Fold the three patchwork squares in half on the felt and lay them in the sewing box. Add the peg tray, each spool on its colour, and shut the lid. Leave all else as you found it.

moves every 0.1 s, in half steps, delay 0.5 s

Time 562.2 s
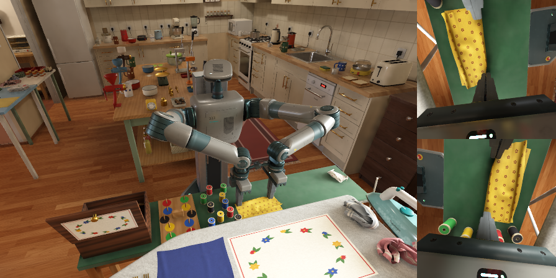C532 R531712431500600500527500404000e453610442 L569712442499600501473499596002e638631490

hold
hold
R498504504
R497512502
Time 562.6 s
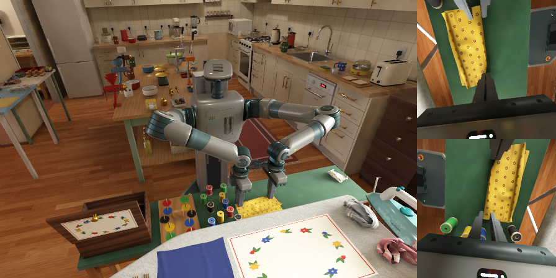C532 R531710432500600500527500404020e452609442 L569712442499600501473499596002e638631490

R498518501
R498520501
R501514502
hold
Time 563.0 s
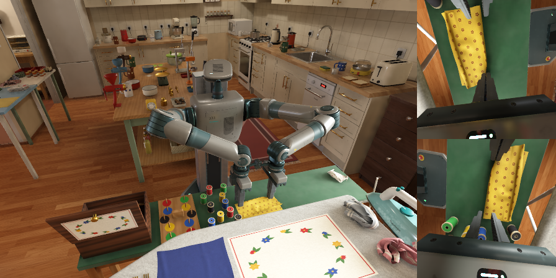C532 R531709432500600500527500404027e453608443 L569712442499600501473499596002e638631490

hold
R499498503500500500497
hold
R498498501500500500494
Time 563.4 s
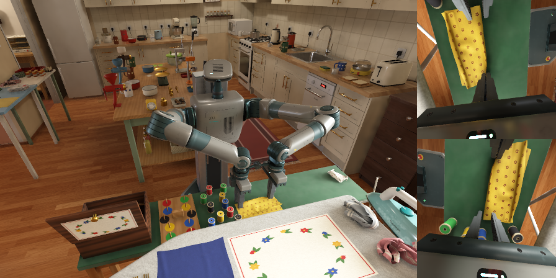C532 R530712432500600500527500404027e453609442 L569712442499600501473499596002e638631490

hold
R498498501499500498494
hold
hold
